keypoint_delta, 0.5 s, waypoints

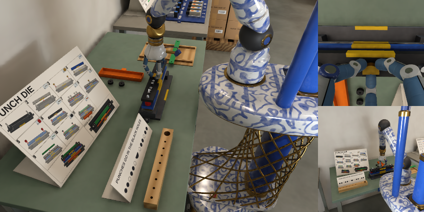R -14 594 877, -1 100 1, -66 0 -75, 17, tips 0 -16 146, 14 8 147, -14 8 147. Base. Camera 1530, 0 66 75, 100 0 0

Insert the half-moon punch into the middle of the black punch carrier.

R499500500509499508495500492t500493500i507504500m494503500 B500501500
